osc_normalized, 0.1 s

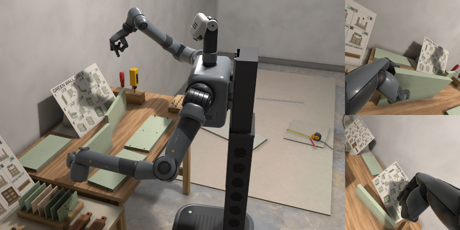R 560 -263 407, 0 -1 -100, 97 25 0, 0, tips 24 44 81, 24 48 124, 6 44 75, -13 40 67. L 585 247 95, -16 -89 -44, -98 17 1, 26, tips 17 -23 123, 25 -65 125, 6 -66 124, -14 -65 121. Base. Camera -96 1562 1092, 17 -86 -48, -98 -19 -1

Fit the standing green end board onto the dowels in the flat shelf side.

[0.000, 0.000, 0.000, 0.000, 0.000, 0.000, 1.00, 0.000, 0.000, 0.000, 0.000, 0.000, 0.000, 0.000, 0.000, 0.000, 0.000, 0.000, 0.000, 0.000, 0.000, 0.000, 0.000, 0.000, 0.000, 0.63, 0.000, 0.000, 0.000, -0.001, 0.010, 0.000, 0.000, 0.009, 0.000, 0.001, 0.013, 0.000, 0.000, 0.000, 0.000]
